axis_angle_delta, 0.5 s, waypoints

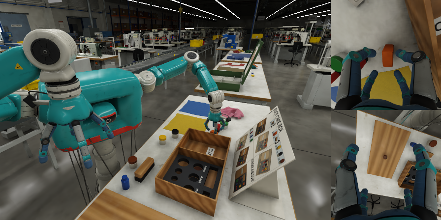R 460 -147 370, 0 0 -100, 0 100 0, 126, tips 0 -73 123, 72 0 123, 0 72 123, -72 0 123. L 310 577 70, 0 14 -99, 72 -69 -10, 55, tips 0 34 123, 34 0 123, 0 -34 123, -34 0 123. Base. Camera 841 -176 616, -73 53 -43, 59 81 -1

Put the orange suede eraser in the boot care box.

left position: 0.0 0.0 -2.6; rotation: -0.22 0.16 0.96 0.7; gripper: 5.5; thumb: 0.0 0.0 0.0; index: 0.0 0.0 0.0; middle: 0.0 0.0 0.0; ring: 0.0 0.0 0.0
base: 0.0 0.0 0.0
